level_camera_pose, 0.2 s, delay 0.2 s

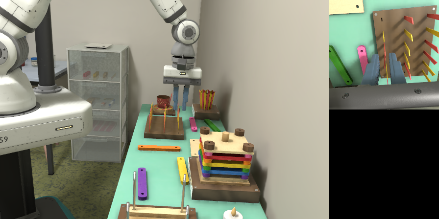R 61 272 868, -1 100 0, -100 -1 1, 15. Camera 1040, 2 31 95, 100 -5 0
R515568467499600500400499501015

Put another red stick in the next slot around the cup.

R515571467499600500400499501015
